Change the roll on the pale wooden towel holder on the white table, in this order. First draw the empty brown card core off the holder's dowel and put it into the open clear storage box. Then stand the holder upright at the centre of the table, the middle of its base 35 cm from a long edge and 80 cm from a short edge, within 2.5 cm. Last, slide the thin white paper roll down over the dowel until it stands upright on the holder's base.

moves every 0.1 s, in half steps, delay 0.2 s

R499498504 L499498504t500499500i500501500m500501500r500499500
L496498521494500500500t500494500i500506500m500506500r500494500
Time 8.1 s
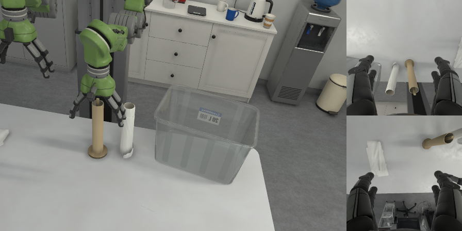C537 R404619445500600500600500492126t518426647i518574647m482574647r482426647e389584516 L462644429500600500400500508126t518574647i518426647m482426647r482574647e467602503

L494498547484498502500t500488500i500512500m500512500r500488500
L488500569477498500500t500489500i500512500m500512500r500488500e498568582
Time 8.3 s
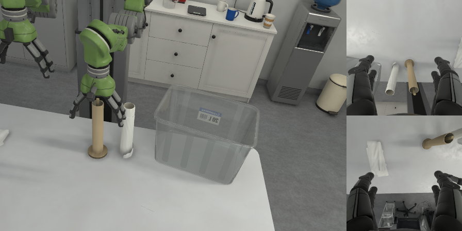C537 R404619445500600500600500492126t518426647i518574647m482574647r482426647e389584516 L462644429500600500400500508126t518573647i518427647m482427647r482573647e467602503

L487498582475498500500t500491500i500511500m500511500r500489500e499568596
L486496586473498502500t500494500i500511500m500511500r500489500
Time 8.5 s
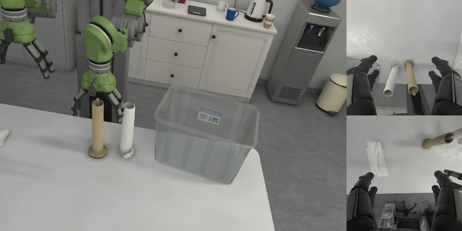C537 R404620444500600500600500492126t518426647i518574647m482574647r482426647e389584516 L461644434499600492400500507113t518565647i518435647m482435647r482565647e467607509

L484500591472498503500t500495500i500511500m500511500r500489500
L483500592470498502500t500495500i500511500m500511500r500489500
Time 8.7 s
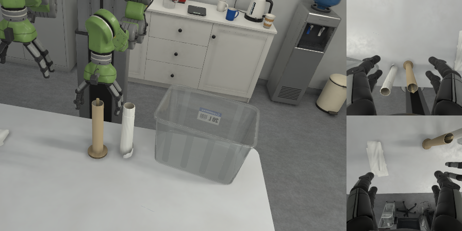C537 R404619445500600500600500492126t518426647i518574647m482574647r482426647e389584516 L460644442499598482400500506102t518559647i518442647m482442647r482558647e467615520

L483502595469498500500t500493500i500511500m500511500r500489500
L483500595469496500500t500492500i500510500m500510500r500490500
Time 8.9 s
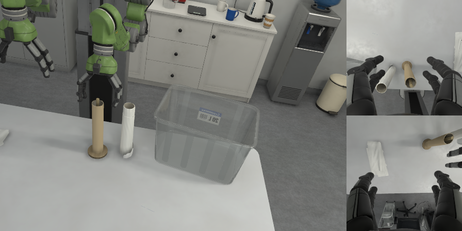C537 R404619445500600500600500492126t518426647i518574647m482574647r482426647e389584516 L458643452498595470400500505091t518556647i518449647m482449647r482551647e467624531

L486500586473496502500t500491500i500505500m500505500r500495500
L487500568480498500500t500491500i500503500m500503500r500497500
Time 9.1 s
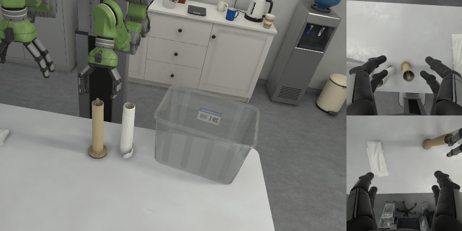C537 R404619445500600500600500492126t518426647i518574647m482574647r482426647e389584516 L456643461498591458400500505080t518552647i518455647m482455647r482545647e467632544

L491502544489500500500t500502500i500502500m500502500r500498500
L495502520t500496499i500515498m500515498r500485498
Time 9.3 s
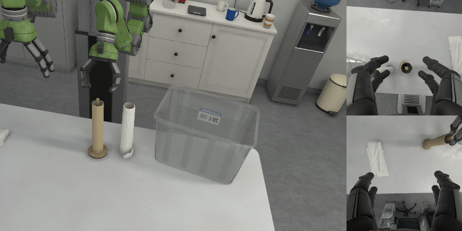C537 R404619445500600500600500492126t518426647i518574647m482574647r482426647e389584516 L455643469498586449400500503072t518546647i518458647m482458647r482542647e468639555

L499502504500498500500t500498500i500501500m500501500r500499500
Lt500496500
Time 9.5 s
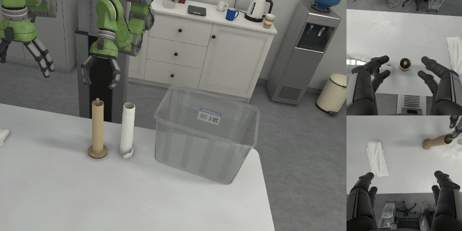C537 R404619445500600500600500492126t518426647i518574647m482574647r482426647e389584516 L454643473498584446400500504070t518546647i518460647m482460647r482540647e469643561

L500498503500500500500t500497500
hold
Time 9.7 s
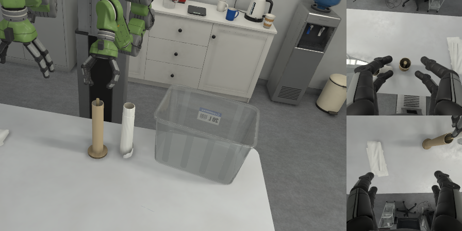C537 R404619445500600500600500492126t518426647i518574647m482574647r482426647e389584515 L454643473498584446400500503061t518542647i518465646m482465646r482535646e469643561

hold
hold
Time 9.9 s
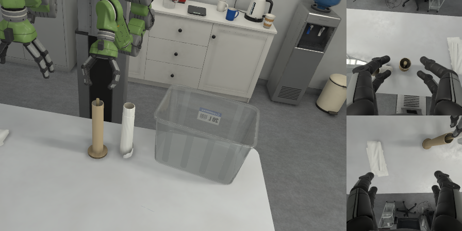C537 R404619445500600500600500492126t518426647i518574647m482574647r482426647e389584516 L454643473498584446400500503064t518541647i518461647m482461647r482539647e469643561

hold
L499498504
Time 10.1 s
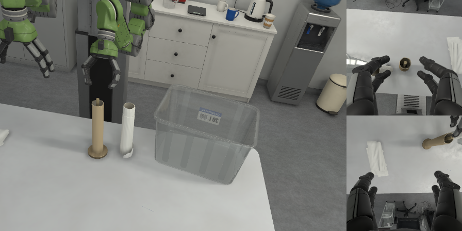C537 R404619445500600500600500492126t518426647i518574647m482574647r482426647e389584516 L454643473498584446400500503063t518540647i518461647m482461647r482539647e469643561

L499498504
hold
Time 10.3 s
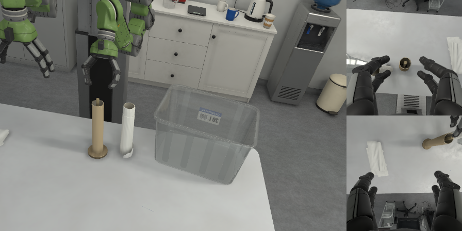C537 R404619445500600500600500492126t518426647i518574647m482574647r482426647e389584516 L454643473498584446400500503063t518540647i518460647m482460647r482540647e469643561

hold
L497528503t500498500i500503500m500503500r500497500
L494560503t500496499i500506499m500506499r500494499
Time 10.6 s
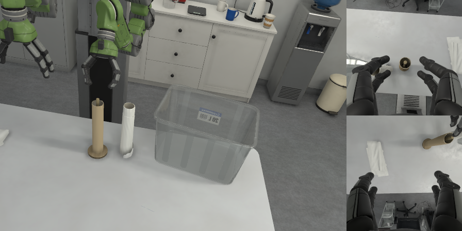C537 R404619445500600500600500492126t518426647i518574647m482574647r482426647e389584516 L454643473498584446400500503063t518540647i518460647m482460647r482540647e469643561

L494582503t500498500i500502500m500502500r500498500
L496594501i500499500m500499500r500501500
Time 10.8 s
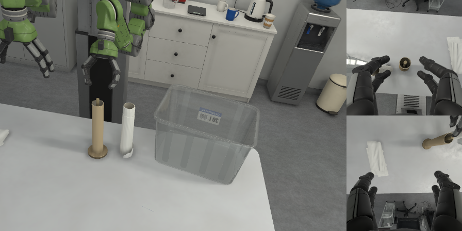C537 R404619445500600500600500492126t518426647i518574647m482574647r482426647e389584516 L454645473498584446400500503063t518540647i518461647m482461647r482539647e469644562

L497598503
L499590504
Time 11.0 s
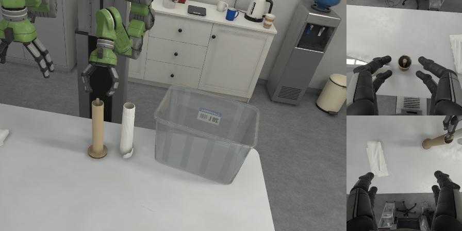C537 R404619445500600500600500492126t518426647i518574647m482574647r482426647e389584516 L454654473498584446400500503057t518537646i518464646m482464646r482536646e470649565

L499574504
L500554503
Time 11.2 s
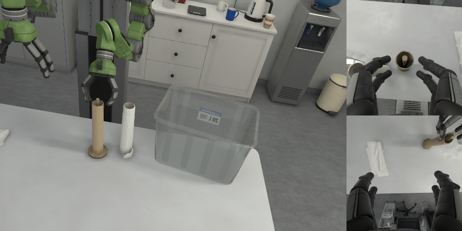C537 R404619445500600500600500492126t518426647i518574647m482574647r482426647e389584516 L453664473498584447400500503059t518538646i518463647m482463647r482537647e471654569

L500530503
hold
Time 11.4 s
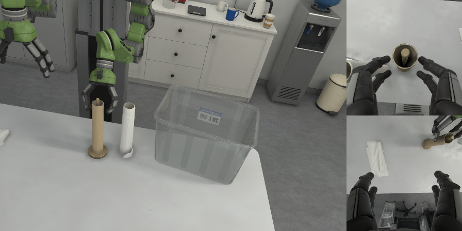C537 R404619445500600500600500492126t518426647i518574647m482574647r482426647e389584516 L453673473498584447400500503059t518538646i518462647m482462647r482538647e471657572

hold
hold
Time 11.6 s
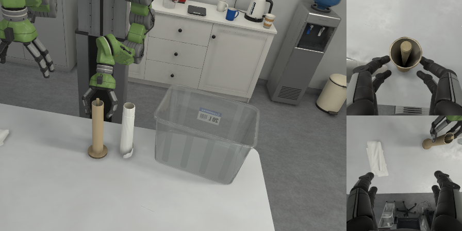C537 R404619445500600500600500492126t518426647i518574647m482574647r482426647e389584516 L453677473498584446400500503059t518538646i518462647m482462647r482538647e472659574

L499500501t500495500i500506500m500506500r500494500
Lt500489500i500511500m500511500r500489500
L497500500t500488500i500512500m500512500r500488500
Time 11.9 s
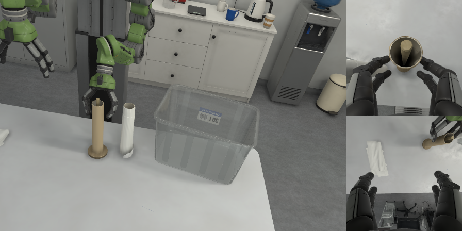C537 R404619445500600500600500492126t518426647i518574647m482574647r482426647e389584516 L453677473498584446400500503059t518538646i518462647m482462647r482538647e472659574

Lt500498500i500503500m500503500r500497500
Lt500497499i500506499m500506499r500494499
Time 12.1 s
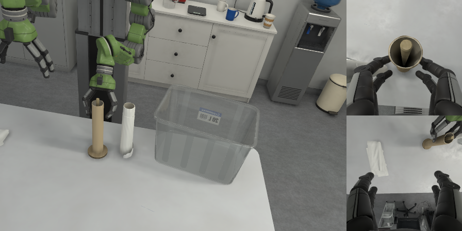C537 R404619445500600500600500492126t518426647i518574647m482574647r482426647e389584516 L453677473498584446400500503050t518533647i518467647m482467647r482533647e472659574

Lt500497499
L500498503t500495499i500506499m500506499r500494499
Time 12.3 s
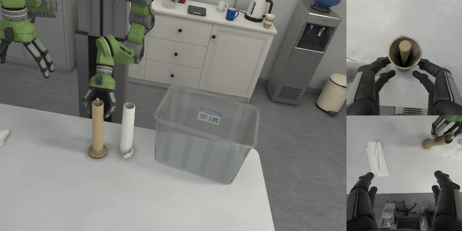C537 R404619445500600500600500492126t518426647i518574647m482574647r482426647e389584516 L453677473498584446400500503040t518528647i518471647m482473647r482528647e472659574

hold
Li500506499
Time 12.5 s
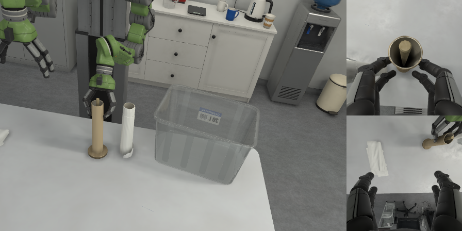C537 R404619445500600500600500492126t518426647i518574647m482574647r482426647e389584516 L453677473498584446400500503039t518528646i518473647m482475646r482525646e472659574

hold
hold
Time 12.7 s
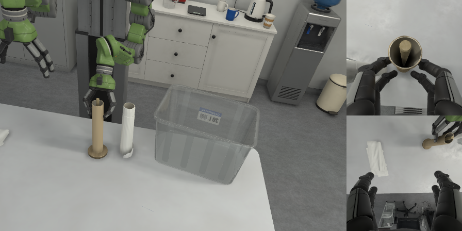C537 R404619445500600500600500492126t518426647i518574647m482574647r482426647e389584516 L453677473498584446400500503038t518527646i518473647m482478646r482522646e472659574

R499492504e500494497 L499490501e499494496
R499478504e500480497 L500476503e499480496
R500460503e500464497 L500462503e499468496
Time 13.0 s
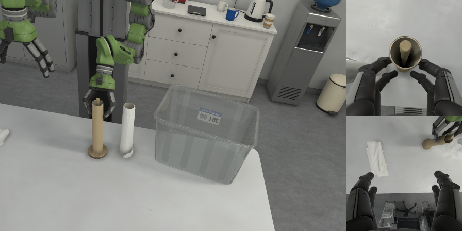C537 R404619445500600500600500492126t518426647i518574647m482574647r482426647e389584516 L453677473498584446400500503037t518527646i518474647m482478646r482522646e472659574

R499448504e500452497 L500450503e498460493
R499450504e500452497 L499450501t500495500m500501500r500499500e498456493
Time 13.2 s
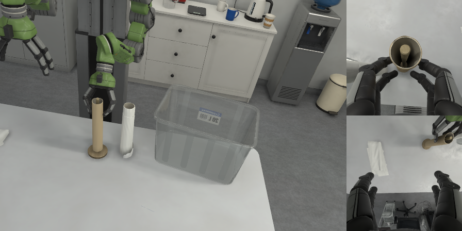C537 R404616445500600500600500492126t518426647i518574647m482574647r482426647e389582516 L453674473498584446400500503036t518527646i518474646m482478646r482522646e472657573

R497452503e500456497 L499452501e499454496
R499458501e500460497 L497458503e500456497
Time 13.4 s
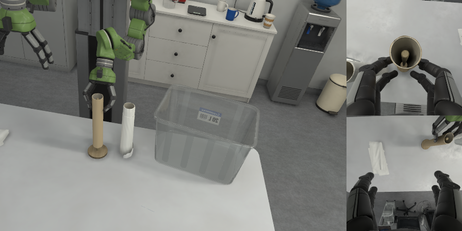C537 R404611445500600500600500492126t518426647i518574647m482574647r482426647e389577516 L453668473498584446400500503036t518526646i518474646m482478646r482522646e472653573

R500456503e500458497 L499456501e500458497
R499458504e500460497 L500458503e500458497
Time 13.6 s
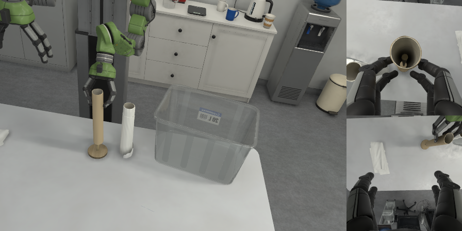C537 R403606445500600500600500492126t518426647i518574647m482574647r482426647e389572516 L453664473498584446400500503035t518525647i518474647m482479646r482521646e472648573

R499458504e500462497 L500458503e500458497
R499460504e500462497 L500458503e500460497
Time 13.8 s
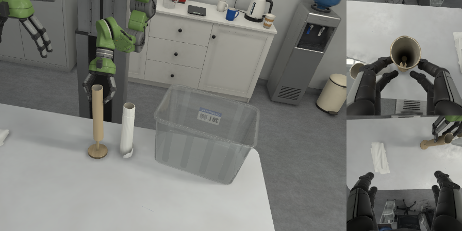C537 R404601445500600500600500492126t518426647i518574647m482574647r482426647e389567515 L453659473498584446400500503035t518525647i518474647m482479646r482521646e472643573

R500458503e500460497 L499458501e499460496
R500466503e500466497 L499466501e500462500
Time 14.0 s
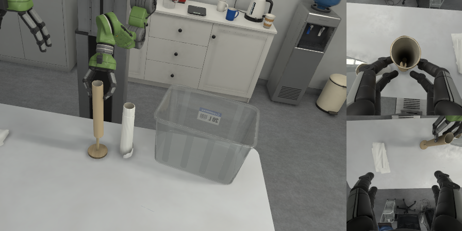C537 R403598445500600500600500492126t518426647i518574647m482574647r482426647e389563516 L453656473498584446400500503034t518525647i518474647m482479646r482521646e472639573

R499478504e500480497 L499480501t500496499i500507499m500502500r500498500e500470503
hold
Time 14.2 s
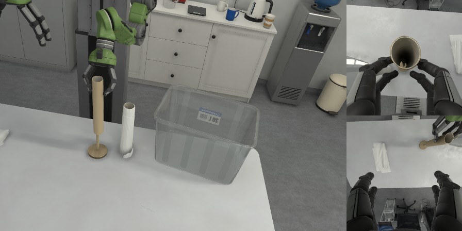C537 R404593445500600500600500492126t518426647i518574647m482574647r482426647e389559516 L453651473498584446400500503034t518525647i518474647m482479646r482521646e472635573

L500498503
Li500505499
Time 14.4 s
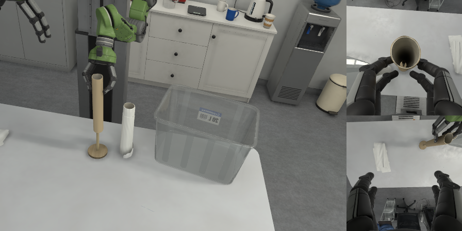C537 R404591445500600500600500492126t518426647i518574647m482574647r482426647e389556516 L453649473498584446400500503033t518525647i518475647m482480646r482520646e472631573

Lt500497499i500504499m500499500r500501500
Li500503499m500498500r500502500
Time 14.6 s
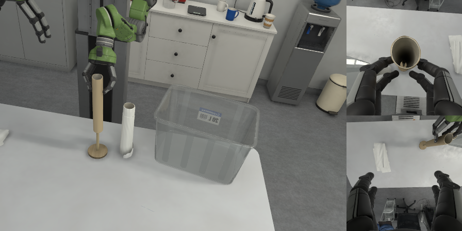C537 R404591445500600500600500492126t518426647i518574647m482574647r482426647e389557516 L453649473498584446400500503033t518525647i518475647m482481646r482519646e472631574

L499484504500498500500t500498499
L497462503500494500500m500498501r500502501
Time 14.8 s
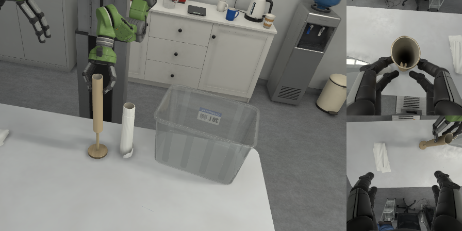C537 R404591445500600500600500492126t518426647i518574647m482574647r482426647e389556516 L453649473498584446400500503033t518525647i518475647m482480646r482520646e472631574

L497434503500488500500m500499500r500501500
L494410503499482499500t500496499i500506499m500502500r500498500
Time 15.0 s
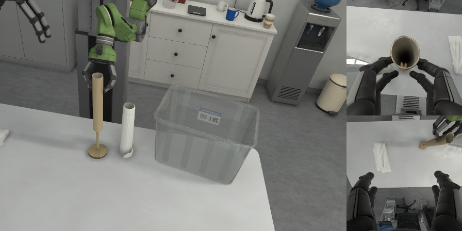C537 R404591445500600500600500492126t518426647i518574647m482574647r482426647e389556516 L453647473499584446400500502033t518525646i518475647m482479646r482521646e472631573

L493394502499480499500m500503499r500497499
L493390502500478500500
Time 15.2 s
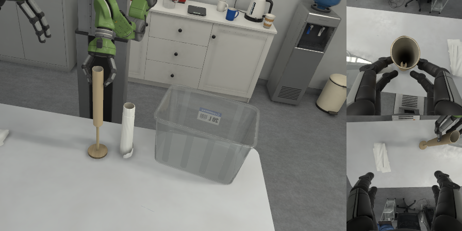C537 R404591445500600500600500492126t518426647i518574647m482574647r482426647e389556516 L453639473502584446400500497033t518525646i518475647m482478646r482522646e471629571

L494396503500480500500
L499410504500482500500i500505499
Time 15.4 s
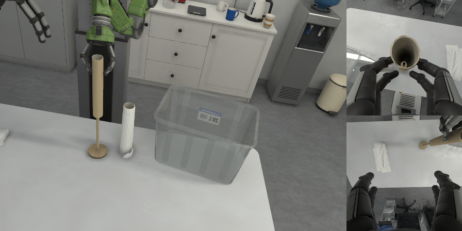C537 R404591445500600500600500492126t518426647i518574647m482574647r482426647e389556516 L452628473506584446401500489032t518524646i518476647m482480646r482520646e469624566

L511428505500484500500i500504499m500499500r500501500
L535446509500484500500t500497500
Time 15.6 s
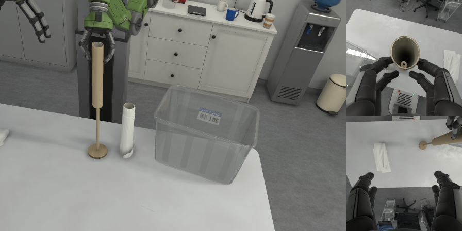C537 R404591445500600500600500492126t518426647i518574647m482574647r482426647e389556516 L452618473510584446402500482032t518524646i518476647m482481645r482519645e467618562

Re500498497 L562464513500484500500i500503499m500498501r500502501e510484493
L587480517500482500500t500498500e518496501
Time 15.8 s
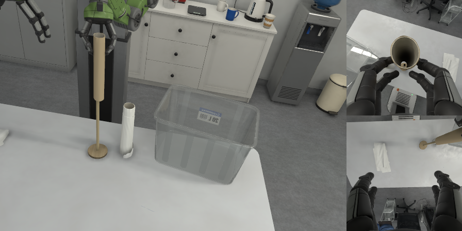C537 R403591445500600500600500492126t518426647i518574647m482574647r482426647e389556516 L454611474513584447403500476032t518524646i518476647m482481645r482519645e466612559

L601490520500480500500e524500510
Re500498497 L605496521501482499500i500502499m500499500r500501500e523504511
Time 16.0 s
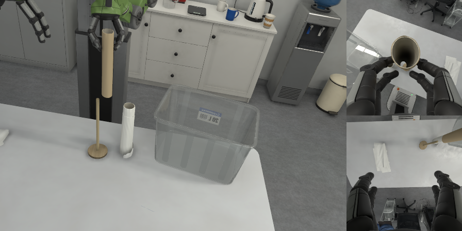C537 R403591445500600500600500492126t518426647i518574647m482574647r482426647e389556516 L462608475516584448404499471032t518524647i518476647m482480646r482520646e467610559

L605498521500482497500m500499500r500501500
L605498521500482497500t500499499i500502500
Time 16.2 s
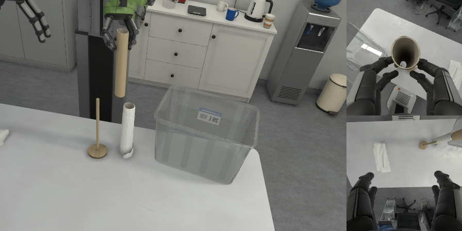C537 R404591445500600500600500492126t518426647i518574647m482574647r482426647e389556516 L473607477519584449407499464033t518524647i518475647m482479646r482521646e469610561

L605498521501482499500m500499500r500501500
L605498521500482500500m500499500r500501500
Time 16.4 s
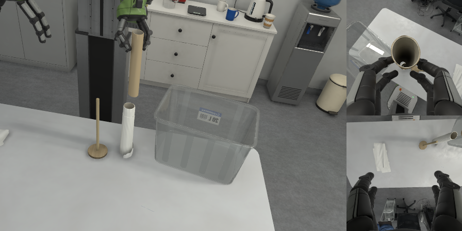C537 R404591445500600500600500492126t518426647i518574647m482574647r482426647e389556516 L481607479521584450409499460033t518524647i518475646m482479646r482521646e472611562

L604500520499482499500t500497500i500505499m500501500r500499500
L605500521500482497500t500496499i500506498m500503499r500497499
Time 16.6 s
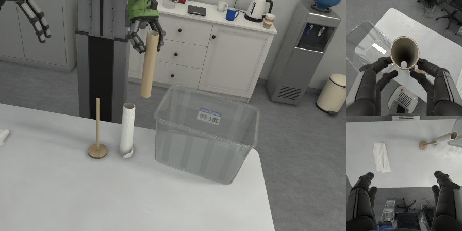C537 R404591445500600500600500492126t518426647i518574647m482574647r482426647e389556516 L496607481525584452412499452033t518524646i518475647m482478646r482522646e474611562

L605498521500484497500i500507498
L604498520500484497500i500506499
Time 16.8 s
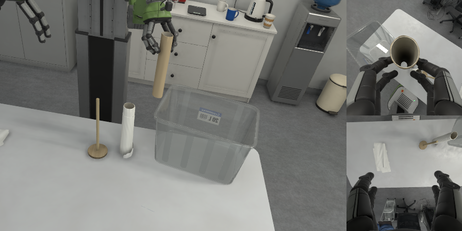C537 R404591445500600500600500492126t518426647i518574647m482574647r482426647e389556516 L507607483528584454415499447033t518524647i518475647m482478646r482522646e477612562

L601508520501480499500i500504499
L598520520501478499500m500499500r500501500
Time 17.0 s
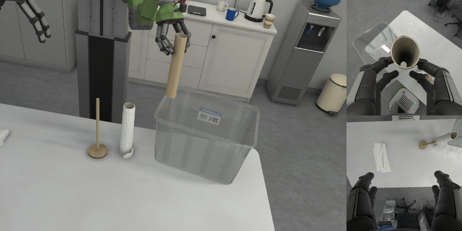C537 R404591445500600500600500492126t518426647i518574647m482574647r482426647e389556516 L518607485531584455418499442032t518524646i518476647m482480645r482520645e479612561

L587542517499480499500t500498500
L571568513499486499500m500499501r500501501
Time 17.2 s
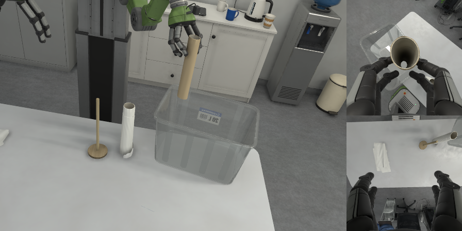C537 R404591445500600500600500492126t518426647i518574647m482574647r482426647e389556516 L527608486533584458422500438032t518524646i518476647m482481645r482519645e483612560

L554588511t500497500i500505499
L535598509i500504499
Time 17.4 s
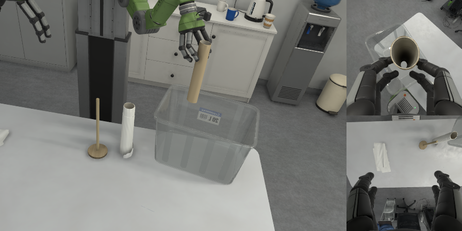C537 R404591445500600500600500492126t518426647i518574647m482574647r482426647e389556516 L539614488536584460427499432032t518524647i518476647m482480645r482520645e485614559

L518604507t500497499
L504608504t500498499i500503500m500499500r500501500
